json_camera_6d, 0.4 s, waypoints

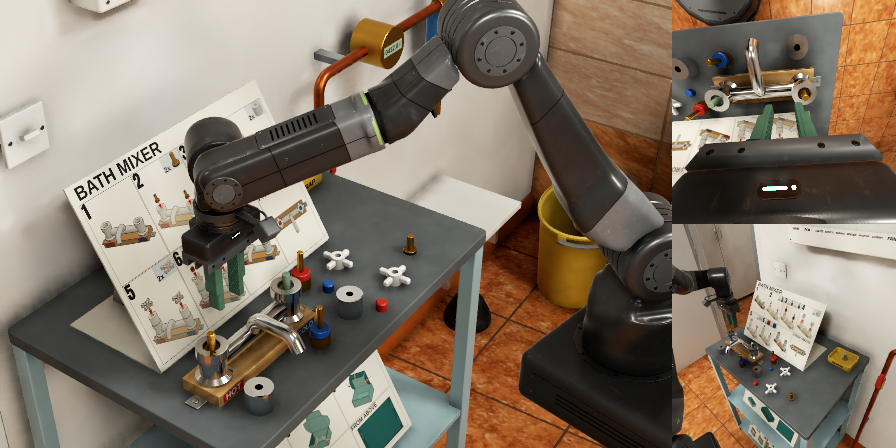R -152 95 1466, 0 83 56, -58 46 -67, 30. Base. Camera 1046, 0 -83 -56
{"arm": {"position": [-0.152, 0.095, 1.466], "rotation": [0.815, 0.321, -0.482, -0.579, 0.458, -0.674], "gripper": 0.030}, "base": [0.000, 0.000, 0.000]}

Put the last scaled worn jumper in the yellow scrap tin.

{"arm": {"position": [-0.084, 0.050, 1.548], "rotation": [0.815, 0.321, -0.482, -0.579, 0.459, -0.674], "gripper": 0.030}, "base": [0.000, 0.000, 0.000]}
